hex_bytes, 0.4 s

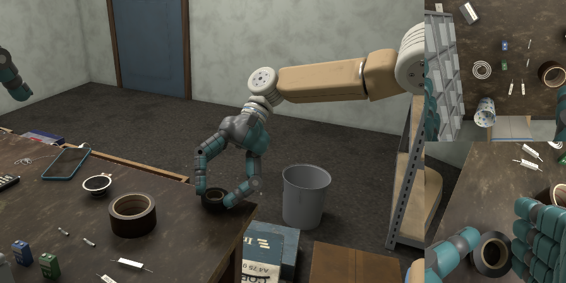R 8 445 646, -45 67 -59, -89 -37 26, 42, tips 0 -34 179, 43 34 183, 14 34 183, -14 34 183, -43 34 183. L -348 176 459, 0 100 0, 45 0 89, 156, tips 0 97 180, 43 -93 183, 14 -93 183, -14 -93 183, -43 -93 183. Camera 497, 0 45 89, 100 1 0

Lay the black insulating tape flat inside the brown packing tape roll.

A11B0981E80880A817D5080080080080080C80080080C80080080C8008008008007FA8017FD800800800000800800800800800800800800800800800800800800800
